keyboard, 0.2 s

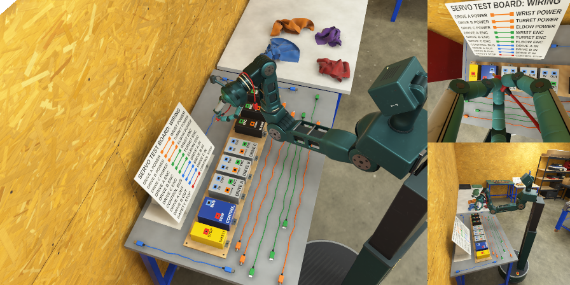R -30 1075 978, -48 87 -7, 65 41 64, 4, tips 0 -4 147, 12 7 150, -12 7 150. Base. Camera 1556, -4 78 62, 100 5 0

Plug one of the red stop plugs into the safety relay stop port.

> x4
